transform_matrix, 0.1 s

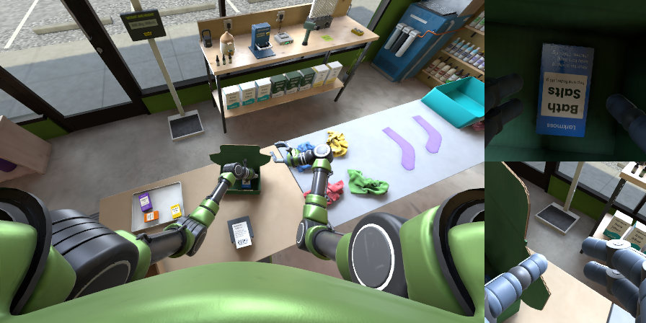R 583 -172 1084, 68 62 -39, 73 -58 35, 29, tips 0 -24 145, 12 22 146, -12 23 146. L 520 -25 874, 28 0 -96, -1 -100 0, 69, tips 0 44 145, 12 -43 147, -12 -43 146. Base. Head 0 60. Camera 100 -1 1805, 50 0 -87, 0 -100 0
right matrix: 0.008 0.730 0.684 0.583 0.525 -0.585 0.618 -0.172 0.851 0.354 -0.388 1.084; gripper: 0.029; thumb: 0.000 -0.024 0.145; index: 0.012 0.022 0.146; middle: -0.012 0.023 0.146
left matrix: 0.960 -0.007 0.281 0.520 -0.007 -1.000 -0.002 -0.025 0.281 0.000 -0.960 0.874; gripper: 0.069; thumb: 0.000 0.044 0.145; index: 0.012 -0.043 0.147; middle: -0.012 -0.043 0.146
base: 0.000 0.000 0.000
head: 0.002 1.051

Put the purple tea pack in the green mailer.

right matrix: 0.008 0.730 0.684 0.583 0.526 -0.585 0.618 -0.173 0.851 0.354 -0.389 1.084
left matrix: 0.960 0.010 0.280 0.514 0.010 -1.000 0.004 -0.003 0.280 -0.001 -0.960 0.895; gripper: 0.070
